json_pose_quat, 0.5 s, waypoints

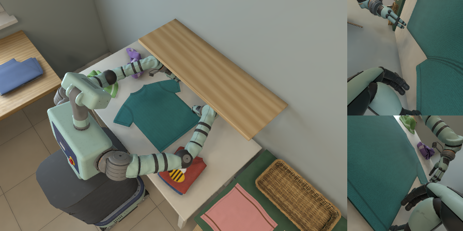R 665 -182 38, 20 1 -98, 0 100 1, 40, tips 13 13 104, 18 66 105, 3 65 105. L 737 112 39, 42 0 -91, -23 97 -11, 40, tips 12 -13 104, 18 -66 105, 4 -66 105. Base. Camera 66 -651 1276, 34 39 -86, 76 -65 0
{"right": {"position": [0.665, -0.182, 0.038], "rotation": [0.102, -0.002, 0.995, 0.003], "gripper": 0.040, "thumb": [0.013, 0.013, 0.104], "index": [0.018, 0.066, 0.105], "middle": [0.003, 0.065, 0.105]}, "left": {"position": [0.737, 0.112, 0.039], "rotation": [0.214, -0.127, 0.968, -0.029], "gripper": 0.040, "thumb": [0.012, -0.013, 0.104], "index": [0.018, -0.066, 0.105], "middle": [0.004, -0.066, 0.105]}, "base": [0.000, 0.000, 0.000]}

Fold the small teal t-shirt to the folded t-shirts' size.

{"right": {"position": [0.669, -0.181, 0.015], "rotation": [0.086, -0.002, 0.996, 0.000], "gripper": 0.041, "middle": [0.004, 0.065, 0.105]}, "left": {"position": [0.746, 0.117, 0.015], "rotation": [0.217, -0.108, 0.970, -0.002], "gripper": 0.041, "thumb": [0.013, -0.013, 0.104]}}
